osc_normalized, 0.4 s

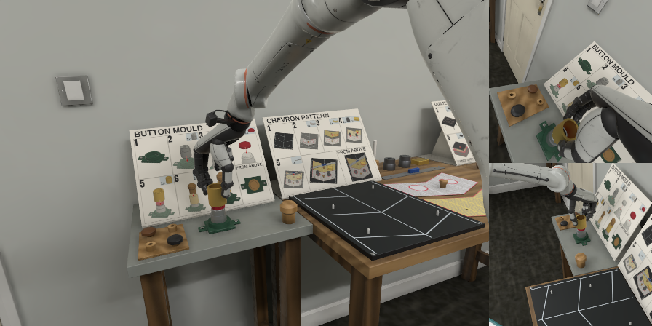R 751 -113 112, 0 -1 -100, 98 17 -1, 41, tips 21 30 176, 34 92 178, 9 92 178, -15 60 79, -31 60 72. Camera 117 244 373, 78 -57 -26, -60 -80 -6

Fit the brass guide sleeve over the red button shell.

[0.001, -0.001, -0.129, 0.000, 0.000, 0.000, 0.62, 0.000, 0.000, 0.000, 0.000, 0.000, 0.000, 0.000, 0.000, 0.000, 0.000, 0.000, 0.000, 0.000, 0.000, 0.000]
